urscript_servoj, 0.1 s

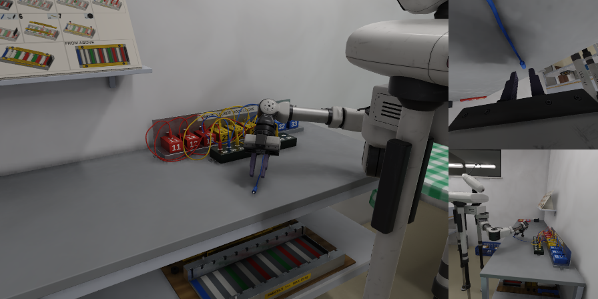R joints 57 86 -86 113 131 -84 103, 588 113 46, -48 52 -70, -74 -68 0, 24. Torso joints 579. Base. Camera -209 723 511, 79 -49 -36, -52 -85 0
servoj([0.9923, 1.4926, -1.5083, 1.9737, 2.2916, -1.4702, 1.7977])
rq_move(200)
set_torso([0.579])
set_base([0.000, 0.000, 0.0000])

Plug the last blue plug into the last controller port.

servoj([0.9858, 1.4840, -1.5421, 2.0245, 2.2622, -1.4140, 1.8122])
